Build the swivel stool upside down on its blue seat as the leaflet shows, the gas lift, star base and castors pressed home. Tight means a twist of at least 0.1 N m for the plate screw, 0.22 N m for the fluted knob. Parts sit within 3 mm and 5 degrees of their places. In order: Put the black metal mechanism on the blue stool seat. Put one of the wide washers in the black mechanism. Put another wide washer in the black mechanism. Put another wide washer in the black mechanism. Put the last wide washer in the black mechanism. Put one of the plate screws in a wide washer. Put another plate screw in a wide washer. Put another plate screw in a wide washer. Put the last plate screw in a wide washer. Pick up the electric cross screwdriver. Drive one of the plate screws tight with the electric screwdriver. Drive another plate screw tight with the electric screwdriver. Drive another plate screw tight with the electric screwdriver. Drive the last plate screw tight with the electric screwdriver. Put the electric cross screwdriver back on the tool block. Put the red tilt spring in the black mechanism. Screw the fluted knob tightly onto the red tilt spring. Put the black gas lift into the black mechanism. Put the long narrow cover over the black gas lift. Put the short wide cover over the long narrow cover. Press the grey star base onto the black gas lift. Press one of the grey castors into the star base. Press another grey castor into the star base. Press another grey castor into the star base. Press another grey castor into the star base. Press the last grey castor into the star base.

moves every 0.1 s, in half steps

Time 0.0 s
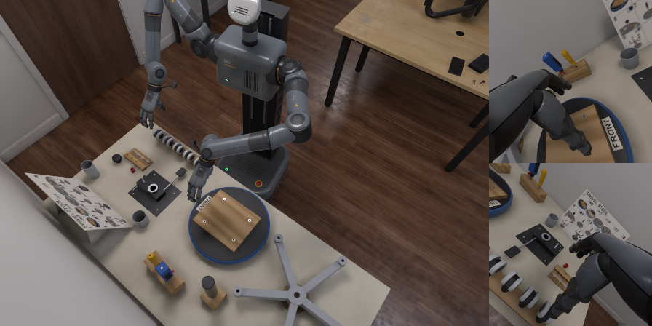C558 R391811515500600501453500412096t517487622i529606624m506607625r482607621e412695592 L449818424500600501547499589096t517513622i529394623m506393625r482393621e546743445

hold
B500500505
B500500517
B500500534
L503500498 B500500550
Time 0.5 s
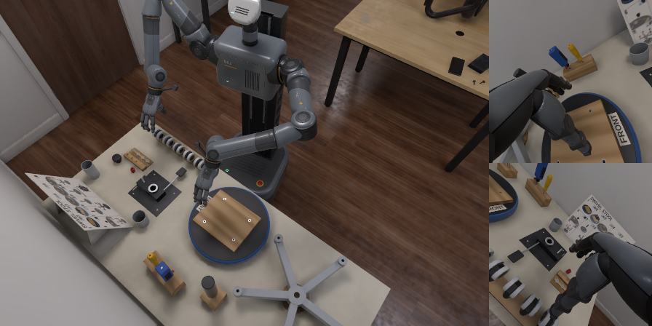C558 R394811508500600500459500409096t517487622i529606624m506607625r482607621e410695588 L458818421500600501541499591096t517513622i529394623m506393625r482393621e552743447

R504498495 L505500497 B500500561
L506500498 B500500567
L503500501 B500500569
B500500565
B500500558
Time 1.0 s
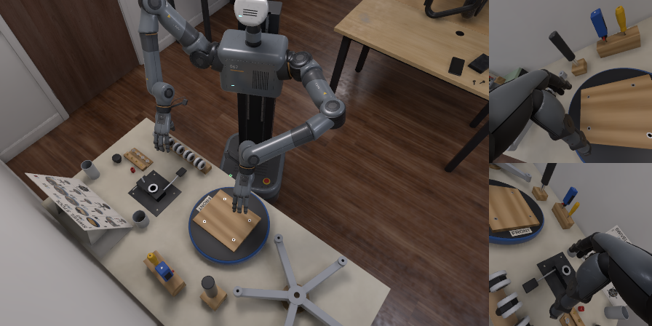C558 R410811482500600501481501402096t517487622i529606624m506607625r482607621e407694563 L492818413500600501519499598096t517513622i529394623m506393625r482393621e579743461

B500500546
B500500532
R498500501 L497500499 B500500515
R495500503 L494500502 B505500502
B517500498
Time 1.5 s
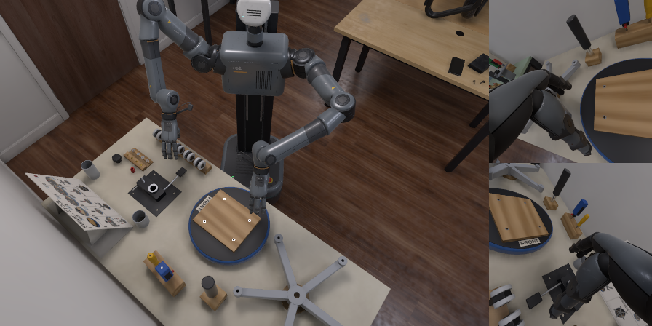C558 R419810472499600500491500400096t517487622i529606623m506607625r482607621e408694551 L507817411499600500509500600096t517513622i529394623m506393625r482393621e589743468

R499502498 B533500498
L501506490 B545500499
B553500500
B555500500
B553500500
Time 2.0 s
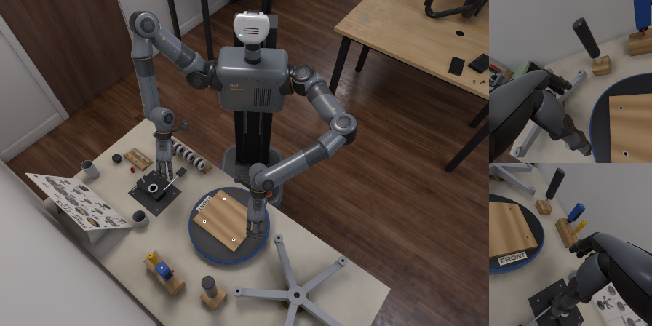C558 R416811445499600501491501400096t517487622i529606623m506607625r482607621e405695528 L504818383500600501509499600096t517513622i529394623m506393625r482393621e587743443

B546500500
B535500500
B521500500
B507500497
B500500486
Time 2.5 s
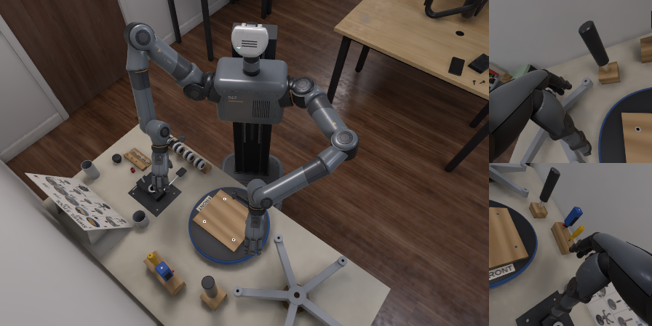C558 R415811431500600501491501400096t517487622i529606623m506607625r482607621e404695512 L503818370500600501509499600096t517513622i529394623m506393625r482393621e585743427

B499500467
R497500502 L497498502 B500500449
R494504499 B500500441
L493502497 B500500442
B500500450
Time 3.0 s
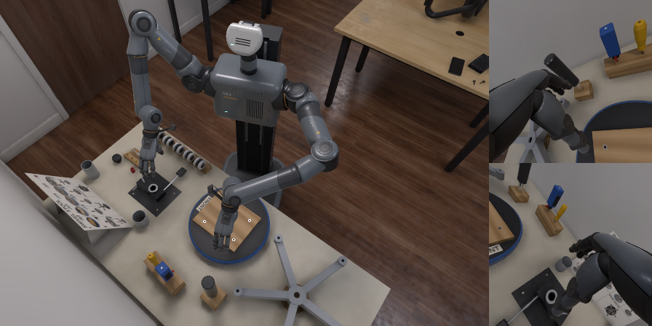C558 R398811452500600501471501404096t517487622i529606623m506607625r482607621e404695530 L472818374500600501528499596096t517513622i529394623m506393625r482393621e567743415

B500500465
R503498498 L504500499 B500500484
L507502496
R502500496
hold
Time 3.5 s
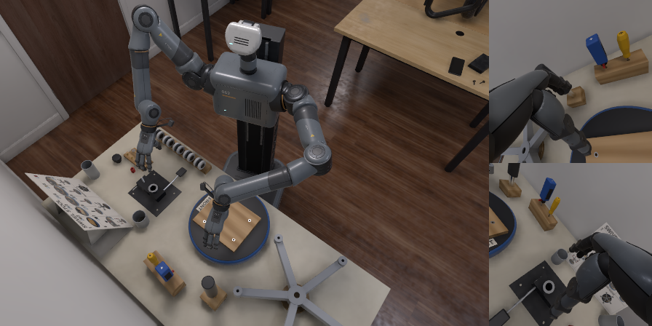C558 R396811457500600501467501406096t517487622i529606623m506607625r482607621e404695537 L467818375500600501533499595096t517513622i529394623m506393625r482393621e560743411

L499498503
hold
hold
hold
hold
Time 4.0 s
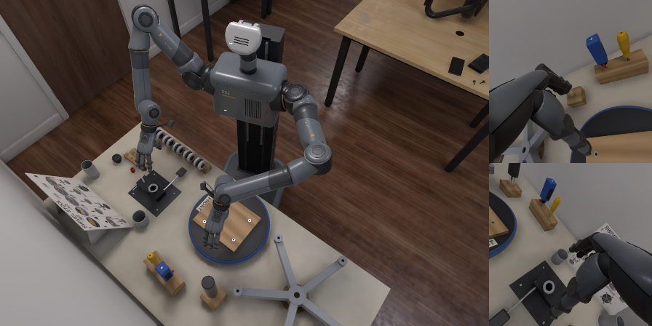C558 R396811457500600501467501406096t517487622i529606623m506607625r482607621e404695537 L467818376500600501533499595096t517513622i529394623m506393625r482393621e560743411

R502500499
R501502494497498499500
R504506488496496501500
R506510479494494499500
R508514473492494498500e461534499
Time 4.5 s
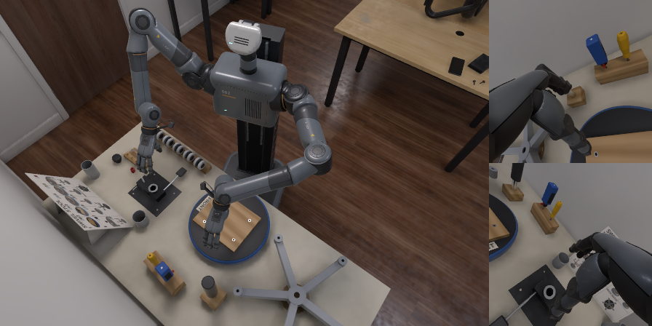C558 R397812454500600498470498405096t517487622i529606623m506607625r482607621e401697536 L467818376500600501533499595096t517513622i529394623m506393625r482393621e560743411

R509516467490494499500e453546502
R507518464488494501500e449554503
R505520461486496500500e446564505
R501522458486498500500e445576508
R500524460487502502500e447586511
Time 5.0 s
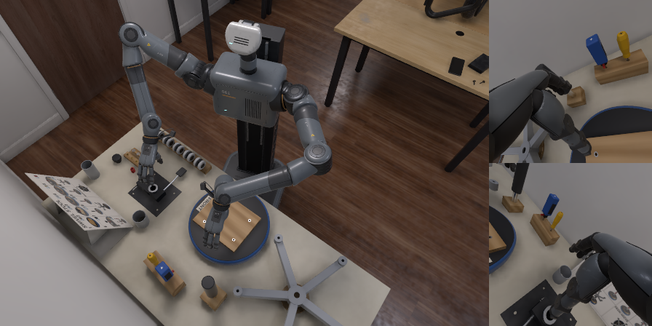C558 R398818444500599487474488404096t517487622i529606623m506607625r482607621e387713537 L467818376500600501533499595096t517513622i529394623m506393625r482393621e560743411

R493526464487506502500e453594517
R485528469489510502500
R476530478492514503500
R468536488497518502500e481602529
R466542499500518500500e493604533
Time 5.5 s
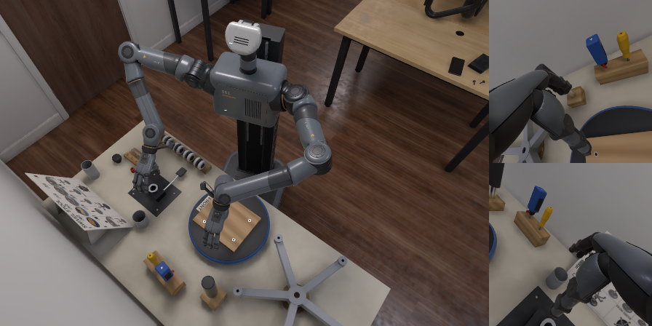C558 R392827436497598480463480409096t517487622i529606623m506607625r482607621e378740543 L467818376500600501533499595096t517513622i529394623m506393625r482393621e560743411

R462546511504520499500e501604538
R463548520507522500500e513598537
R466552528512522499500e519590536
R467552534513520498500e525582534
R472550538512518497500e529570533
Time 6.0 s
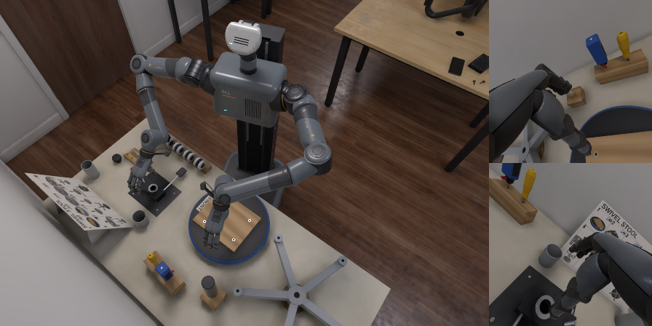C558 R383842444496599490445490417096t517487622i529606623m506607625r482607621e382766553 L467818376500600501533499595096t517513622i529394623m506393625r482393621e560743411

R478546539514516496500e529558529
R484540537514512496500e527548523
R489532531511510495500e525540519
R492524524508506497500e519526514
R497514514504504499500e510512508
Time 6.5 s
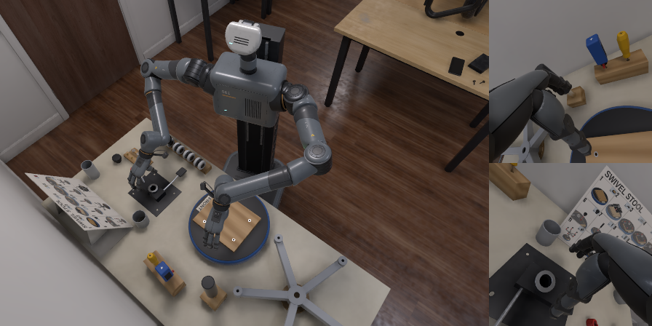C558 R379851453499600501438500422096t517487622i529606623m506607625r482607621e389778559 L467818376500600501533499595096t517513622i529394623m506393625r482393621e560743411

Re504508502
R500500500500500500500
hold
hold
R500512500t500501501i500499501m500498500r500498500
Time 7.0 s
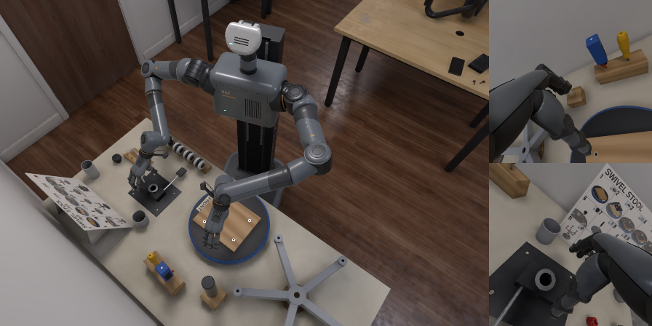C558 R379851453499600501437500422096t517487622i529606624m506607625r482607621e389779559 L467818376500600501533499595096t517513622i529394623m506393625r482393621e560743411

R500526500t500504501i500496501m500495500r500495500
R503546501m500495500
R503560501t500507501i499493501m500495500r500495500
R502550499m500495500r500495500
R500534500t500507501i500497500m500499500
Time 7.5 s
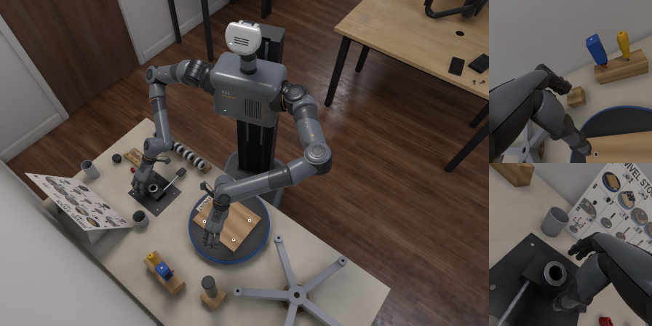C558 R380864453499600501437500422086t517496623i528597625m506599625r483599621e393787558 L467818376500600501533499595096t517513622i529394623m506393625r482393621e560743411

R500516500t500515502i500494501m500496500
Rt499500500i500500499m500498500
Ri500501500
Rt500493499
R500502500
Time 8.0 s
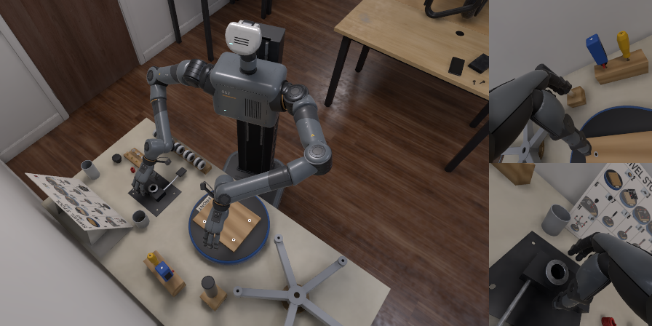C558 R380865454499600501437500422083t516497624i528597625m506597625r483598621e393788558 L467818376500600501533499595096t517513622i529394623m506393625r482393621e560743411

R501512502502500499500
R502522503t500499500
R502534503
R501542502e510518493
R501536502
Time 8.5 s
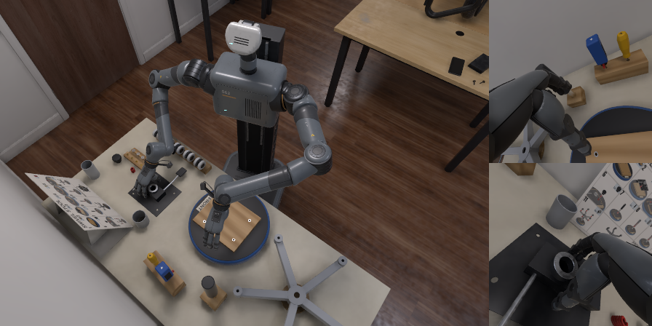C558 R380872454500600502437502422085t517496624i528597625m506597625r483598621e395792557 L467818376500600501533499595096t517513622i529394623m506393625r482393621e560743411

R500524500
hold
R500502500
R500500500
hold
Rt500502500i500498500m500497500r500497500
Rt500505500i500496500m500495500r500495500
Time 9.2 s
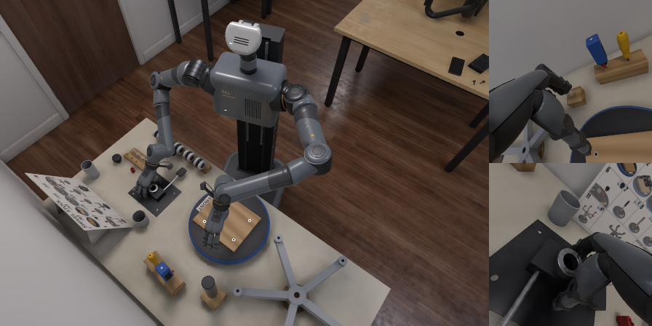C558 R380876454500600502437501422085t517496624i528597625m506597625r483598621e396793556 L467818376500600501533499595096t517513622i529394623m506393625r482393621e560743411

Rm500495500
Rt500504500i500497500m500495500r500495500
Rt500504500i500497500m500495500r500495500
Rt500504500i500497500m500495500r500495500
Rt500504500i500497500m500495500r500495500
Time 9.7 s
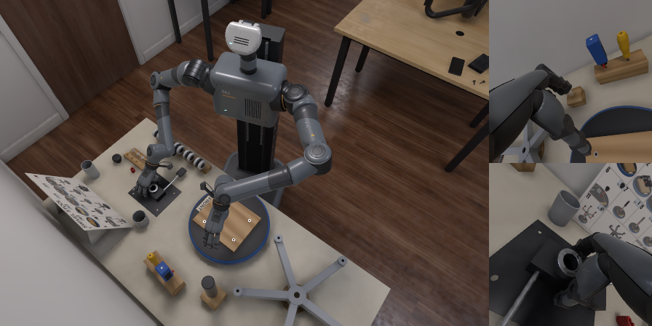C558 R380876454500600502437501422070t517503624i528591625m506589625r484589621e396793556 L467818376500600501533499595096t517513622i529394623m506393625r482393621e560743411

Rt500504500i500497500m500495500r500495500
Rt500504500i500497500m500495500r500495500
Rt500504500i500497500m500495500r500495500
Rt500504500i500496500m500495500r500495500
Rt500504500m500501500r500495500
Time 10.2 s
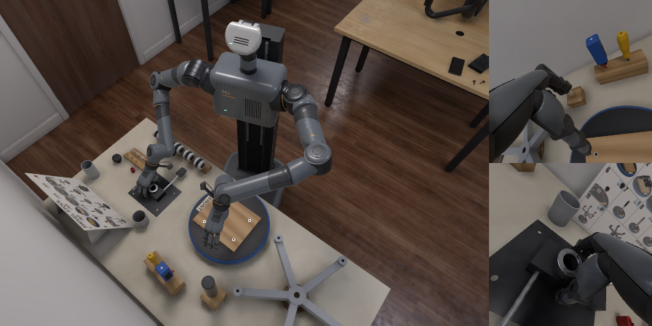C558 R380876454500600502438501422059t517509624i527587625m506582625r484582621e396793556 L467818376500600501533499595096t517513622i529394623m506393625r482393621e560743411

Rt500504500i500496500m500501500r500501500
Rt500499500i500496500r500501500
Ri500496500
Ri500500499
Rt501520498i499490499m500494499r500497500
Rt503540491i498479497m500488498r500495499
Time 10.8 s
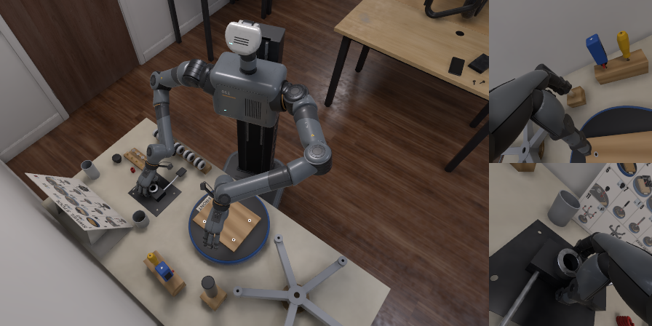C558 R380876454500600502438501422057t517509624i527583625m506583625r484583621e396793556 L467818376500600501533499595096t517513622i529394623m506393625r482393621e560743411

Rt505553480i498470493m500484496r501492499
Rt505551481m500484496r501491499
Rt506552479i497468492m500481495
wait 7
R499498498
hold
hold
R499484498
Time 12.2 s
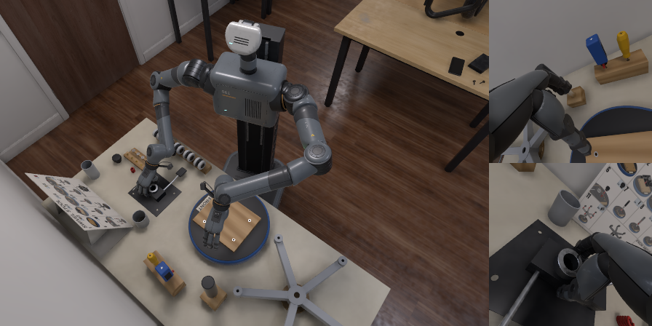C558 R380876454500600502437502422051t516514624i527581625m506581624r484582621e396793556 L467818376500600501533499595096t517513622i529394623m506393625r482393621e560743411

R503466493
R518442476
R537426458
R553414443500498500500 L506498501
R561418436e484512451
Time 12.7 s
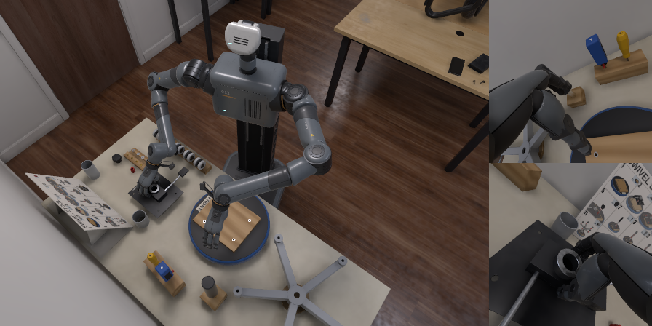C558 R387863446500600502438501422051t516513624i527581625m506581624r484582621e393793552 L466818376500600501533499595096t517513622i529394623m506393625r482393621e560743411

R568438433e493526440
R576454433e504538430
R579460435e512542427
R584464439e518540426 L501500502
R589468446499498498500e525538426
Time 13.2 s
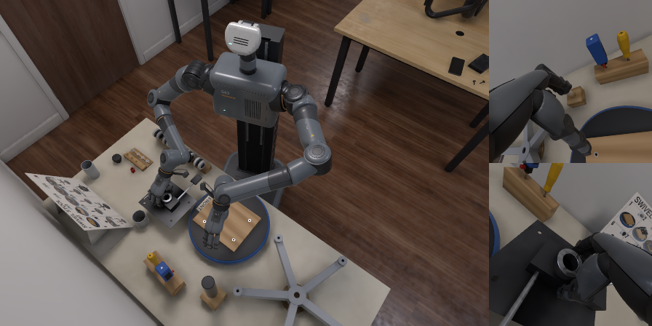C558 R407852428500600502438501422051t516513624i527581625m506581624r484582621e395803533 L466818376500600501533499595096t517513622i529394623m506393625r482393621e560743411

R594468450e530536425
R595468456e532532426
R599466461e538526427
R600468470e543524431
R603472475e547522433
